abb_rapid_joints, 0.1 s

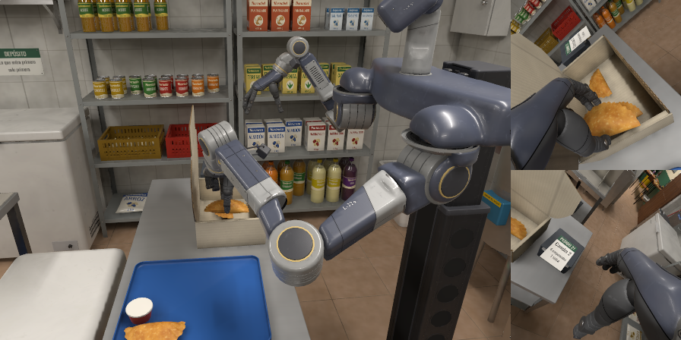R joints 100 74 -37 106 88 -107 -3, 308 -469 1148, 0 0 -100, 100 0 0, 96, tips 15 -12 123, 21 106 124, 4 106 125, -13 107 122, -28 104 102. L joints 13 71 -63 82 83 -82 -29, 457 -64 1015, 0 3 -100, 1 100 3, 48, tips 15 -16 124, 23 -79 125, 6 -79 125, -10 -42 56, -22 -42 51. Torso joints 589. Base. Camera 480 814 1496, -10 -91 -41, -99 11 0
T_ROB_R: MoveAbsJ [100.3,74.2,-37.2,105.9,88.0,-107.3,-3.0], vmax, fine, tool0;
T_ROB_R: g_MoveTo 96.0;
T_ROB_R: Set_thumb [15.0,-12.1,123.1];
T_ROB_R: Set_index [21.1,105.7,124.2];
T_ROB_R: Set_middle [4.0,106.3,125.3];
T_ROB_R: Set_ring [-12.5,106.7,121.6];
T_ROB_R: Set_little [-28.1,104.4,102.2];
T_ROB_L: MoveAbsJ [13.1,71.0,-62.8,82.4,83.3,-81.5,-28.8], vmax, fine, tool0;
T_ROB_L: g_MoveTo 47.7;
T_ROB_L: Set_thumb [14.8,-15.8,124.5];
T_ROB_L: Set_index [23.4,-78.6,125.5];
T_ROB_L: Set_middle [6.5,-78.6,125.1];
T_ROB_L: Set_ring [-10.1,-42.2,56.1];
T_ROB_L: Set_little [-21.8,-41.8,50.6];
Set_torso [588.8];
Set_base [0.0,0.0,0.0];

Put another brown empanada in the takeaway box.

T_ROB_R: MoveAbsJ [100.3,74.2,-37.2,106.1,88.0,-107.3,-2.8], vmax, fine, tool0;
T_ROB_R: Set_thumb [14.9,-12.0,123.1];
T_ROB_L: MoveAbsJ [8.6,71.6,-62.8,80.0,81.8,-79.7,-26.3], vmax, fine, tool0;
T_ROB_L: g_MoveTo 32.8;
T_ROB_L: Set_thumb [15.9,-27.3,122.5];
T_ROB_L: Set_index [22.9,-72.5,124.9];
T_ROB_L: Set_middle [5.6,-74.4,124.6];
T_ROB_L: Set_ring [-10.2,-42.4,55.8];
T_ROB_L: Set_little [-21.4,-41.9,50.5];
Set_base [0.1,0.0,0.0];
